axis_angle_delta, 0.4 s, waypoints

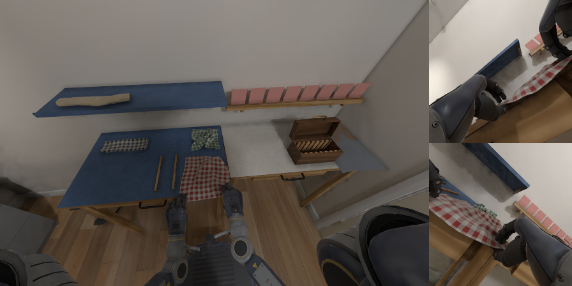R 361 -83 802, 66 0 -75, 75 3 66, 19, tips 15 30 124, 24 64 125, 7 64 125, -10 40 66, -22 39 59. L 354 106 803, 91 -1 -41, -41 3 -91, 9, tips 15 -35 124, 23 -59 125, 6 -59 126, -10 -40 66, -22 -40 59. Base. Head -6 49. Camera 108 -7 1442, 66 -7 -75, -10 -100 0

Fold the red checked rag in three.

right position: -0.2 -0.1 -0.3; rotation: -0.01 -1.00 0.00 5.4; gripper: 1.4; thumb: 0.0 0.2 0.0; index: 0.0 -0.2 0.1; middle: -0.1 -0.2 0.0; ring: 0.0 0.0 0.0; little: 0.0 0.0 0.0
left gripper: 1.3; thumb: 0.0 0.2 0.0; index: 0.0 -0.2 0.0; middle: 0.0 -0.2 0.0; ring: 0.0 0.0 0.0; little: 0.0 0.0 0.0
base: 0.0 0.0 0.0
head: -0.1 0.0
